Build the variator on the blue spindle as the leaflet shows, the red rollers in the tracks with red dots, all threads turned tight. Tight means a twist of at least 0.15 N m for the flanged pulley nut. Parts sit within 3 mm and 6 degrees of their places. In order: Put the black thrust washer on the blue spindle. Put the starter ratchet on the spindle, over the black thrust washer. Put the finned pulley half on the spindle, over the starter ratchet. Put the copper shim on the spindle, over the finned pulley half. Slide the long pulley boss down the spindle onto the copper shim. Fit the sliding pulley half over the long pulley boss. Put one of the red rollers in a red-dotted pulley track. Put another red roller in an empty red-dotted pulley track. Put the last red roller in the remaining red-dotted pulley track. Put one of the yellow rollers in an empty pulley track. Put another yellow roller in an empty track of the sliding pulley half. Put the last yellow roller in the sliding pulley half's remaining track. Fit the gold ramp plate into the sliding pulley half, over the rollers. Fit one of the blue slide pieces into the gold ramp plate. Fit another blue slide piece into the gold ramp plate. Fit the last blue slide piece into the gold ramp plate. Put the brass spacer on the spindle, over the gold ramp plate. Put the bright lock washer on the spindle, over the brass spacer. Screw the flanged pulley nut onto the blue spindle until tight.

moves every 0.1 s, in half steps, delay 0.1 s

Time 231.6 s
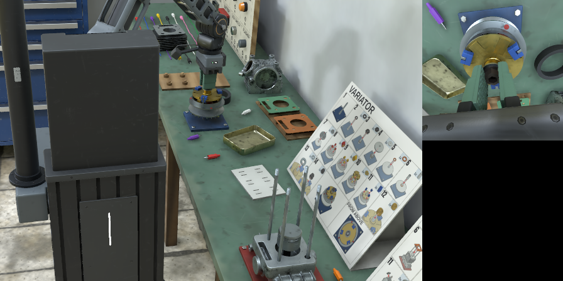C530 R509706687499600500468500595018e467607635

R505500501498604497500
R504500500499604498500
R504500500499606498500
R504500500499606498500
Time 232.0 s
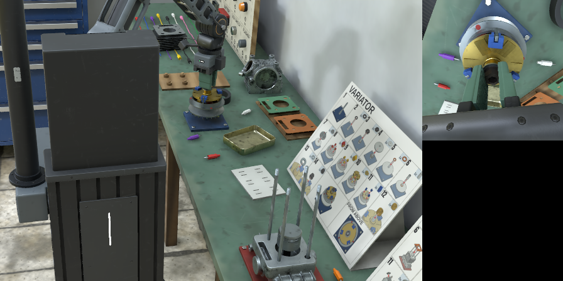C530 R509706687499600500554500584018e467606635

R503500498497604499500
R503500498497604499500
R503500498497604499500
R503500498497604499500
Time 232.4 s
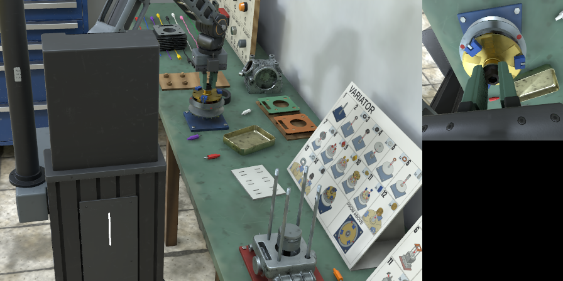C530 R509706687500600501598500519018e467606635

R502500496497598499510
R501500497497560499500
R501500497497520499500
hold
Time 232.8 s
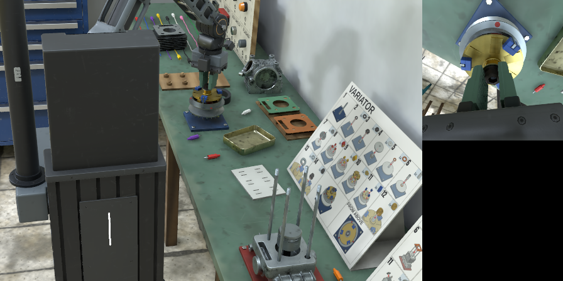C530 R509706687500600501589500455020e467607635

R500500500500492500500
R498500501500454500500
R500500500500414500500
R500500500501398502500
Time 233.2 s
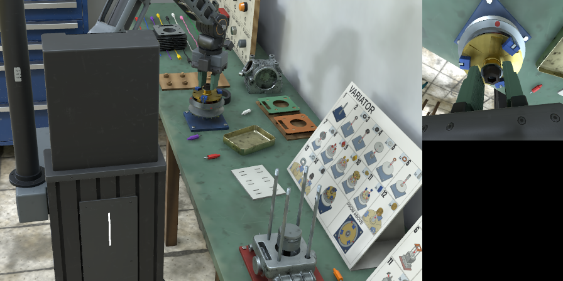C530 R509706687500600500594500467028e467607635

R500500500501396502500
R500500500500396500500
R500500500500396500500
R500500500500396500500
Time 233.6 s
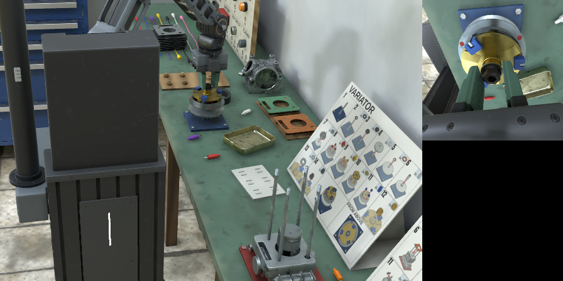C530 R509706687500600500590500544028e467607635

R502500499501396502500
R500498500501396502500
R500500500500396500500
R500500500500394500500
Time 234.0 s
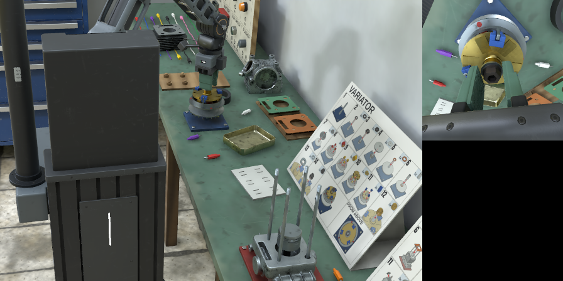C530 R509706687500600500531500595028e467607635

R500500500501394502500
R500500500501396502500
R500500500500396500500
R500500500500396500500
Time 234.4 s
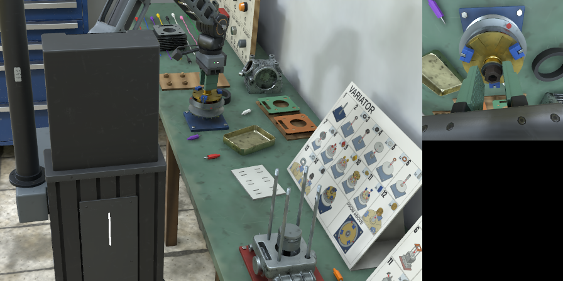C530 R509706687500600500452500588028e467607635

R500500500500396500500
R500500500500396500500
R500500500501396502500
R500500500501394502500
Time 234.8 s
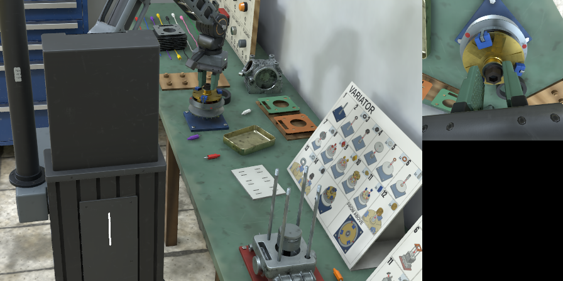C530 R509706687500600500404500527028e467607635

R500500500500394500500
R500500500500396500500
R500500500500396500500
R500500500501396502500
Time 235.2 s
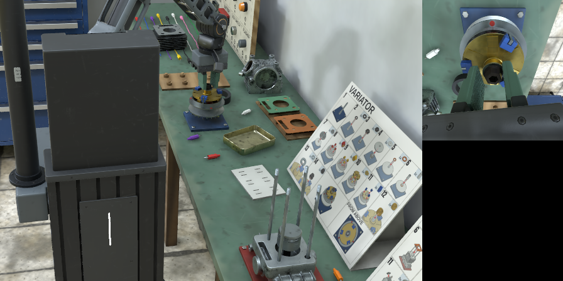C530 R509706687500600500414500449028e467607635

R500498500501396502500
R500500500500396500500
R500500500502402499500
R500500500500440500500
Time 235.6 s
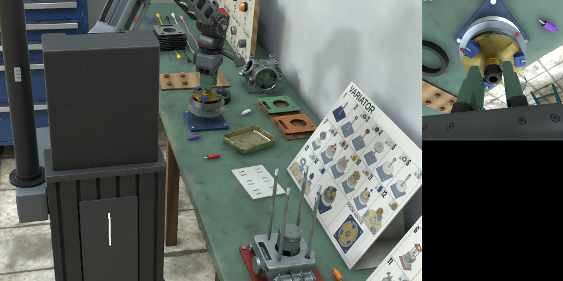C530 R509706687500600500477500403028e467607635

R500498500500480500500
hold
R500500500500500500472
hold
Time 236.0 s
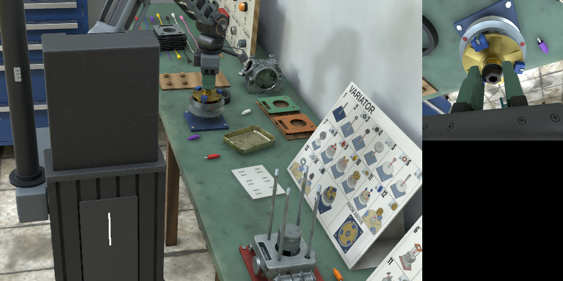C530 R509706687500600500505500400028e467607635

hold
hold
hold
hold
hold
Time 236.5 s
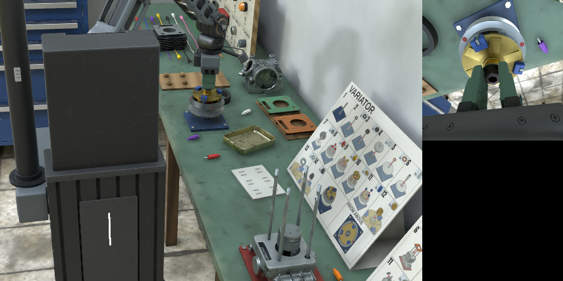C530 R509706687500600500504500400018e467607635

hold
R500500500500544500500
R500500500500588500500
R500500500500600500500
R500500500500600500500
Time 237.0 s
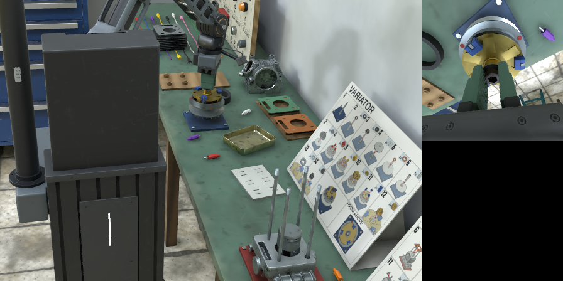C530 R509706687500600500472500404018e467607635

R501500502499600498500
R501500502499600498500
R501500502499600498500
R501500502499602498500
